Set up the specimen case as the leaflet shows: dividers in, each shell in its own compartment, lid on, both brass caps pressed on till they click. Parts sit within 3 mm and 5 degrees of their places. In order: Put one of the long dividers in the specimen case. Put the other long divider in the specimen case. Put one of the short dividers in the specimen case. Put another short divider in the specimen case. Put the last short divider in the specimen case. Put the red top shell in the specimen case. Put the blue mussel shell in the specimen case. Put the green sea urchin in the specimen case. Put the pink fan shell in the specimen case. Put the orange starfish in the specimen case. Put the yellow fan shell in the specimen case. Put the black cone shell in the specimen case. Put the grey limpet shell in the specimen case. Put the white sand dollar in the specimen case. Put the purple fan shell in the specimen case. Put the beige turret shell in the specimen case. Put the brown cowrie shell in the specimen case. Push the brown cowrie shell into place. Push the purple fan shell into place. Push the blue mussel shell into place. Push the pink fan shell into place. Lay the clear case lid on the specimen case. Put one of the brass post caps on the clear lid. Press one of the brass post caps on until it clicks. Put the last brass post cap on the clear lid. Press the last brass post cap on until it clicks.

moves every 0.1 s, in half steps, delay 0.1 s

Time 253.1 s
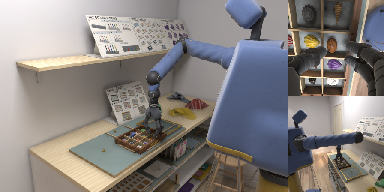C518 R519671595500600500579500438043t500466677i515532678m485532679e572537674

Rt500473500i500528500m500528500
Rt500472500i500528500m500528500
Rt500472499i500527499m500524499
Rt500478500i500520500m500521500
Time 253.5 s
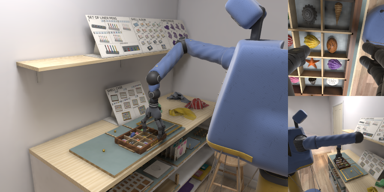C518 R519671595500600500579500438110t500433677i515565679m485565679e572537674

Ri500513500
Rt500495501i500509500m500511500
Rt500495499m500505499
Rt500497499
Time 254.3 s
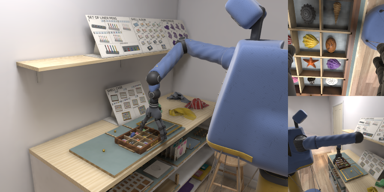C518 R520671593501600499579498438152t500408676i515590678m485590678e572537674

R531492441490500485500
R533492437488498483500
R529494444487498485500
R520494459491500489500
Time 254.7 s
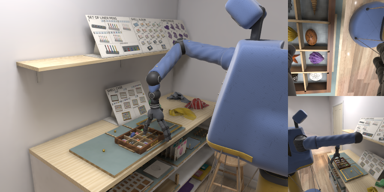C518 R526670582511599492578487439152t500408676i515590678m485590678e567539671

R512496476496500493500
R505496489497500497500
hold
hold
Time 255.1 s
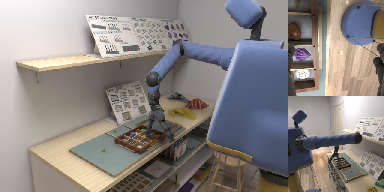C518 R529669577516598488577480440152t500408676i515590678m485590678e566540670

hold
R506500508
R509504520
R512512525
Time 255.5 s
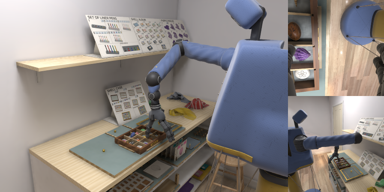C518 R530669578516598487577479440152t500408676i515590678m485590678e567541671

R512518522
R507518513
R504512501500502500500
R507504493500506500500
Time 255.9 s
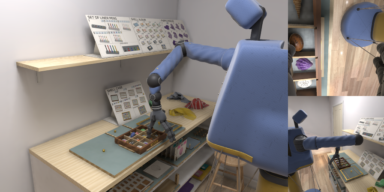C518 R532673582516598487577479440152t500408676i515590678m485590678e571543674

R510500490500508500500
R510496490500508500500
R507494493
R504492496501502499500
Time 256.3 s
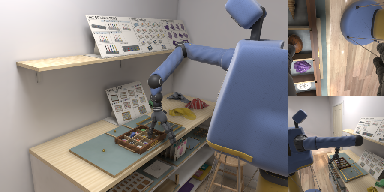C518 R533674581516598486574479436152t500408676i515590678m485590678e572544675

R501490496
R497480486
R493474479
R490480473
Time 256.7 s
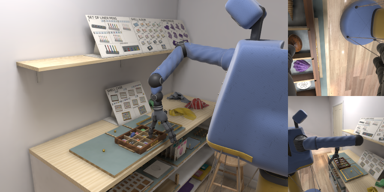C518 R533671580516598486573479435152t500408676i515590678m485590678e571543674

R490492473
R494498480
hold
hold
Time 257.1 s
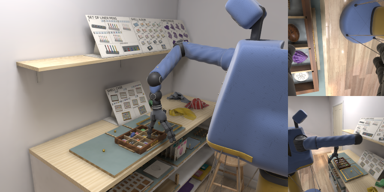C518 R531669576516598487573479435152t500408676i515590678m485590678e567542671

hold
R504502510
R505508521
R505514524
